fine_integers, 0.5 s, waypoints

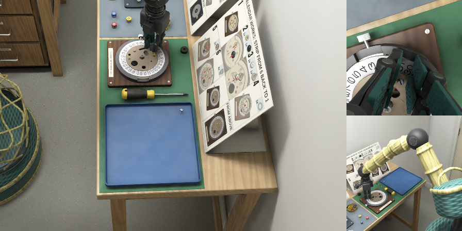R 757 -220 57, 0 1 -100, 74 -68 0, 17. Camera 477 -1299 1396, 18 50 -85, 97 -23 7
75745,-21951,5655,-28718,-12582,-123,1699

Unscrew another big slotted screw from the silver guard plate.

75683,-21940,5139,-28675,-12709,-123,7
